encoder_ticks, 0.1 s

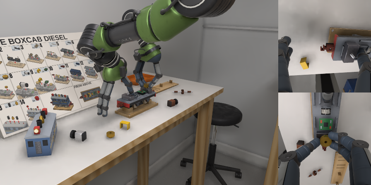R joints -19 33 43 8 -111 13, 551 -48 90, 6 0 -100, 99 11 6, 15, tips 0 -16 145, 12 16 146, -12 17 147. L joints -2 18 57 49 -79 79, 558 107 56, 1 -14 -99, -3 -99 14, 126, tips 0 76 145, 12 -74 147, -12 -74 146. Torso joints 843. Base. Camera 26 689 351, 58 -76 -31, -79 -61 2
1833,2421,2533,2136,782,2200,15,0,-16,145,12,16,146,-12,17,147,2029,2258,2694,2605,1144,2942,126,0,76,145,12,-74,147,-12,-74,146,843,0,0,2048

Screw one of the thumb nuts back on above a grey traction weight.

1873,2368,2620,2349,856,2563,0,0,-12,144,12,10,145,-12,11,145,2022,2258,2690,2584,1156,2951,118,0,61,150,12,-74,147,-12,-74,146,843,0,0,2048
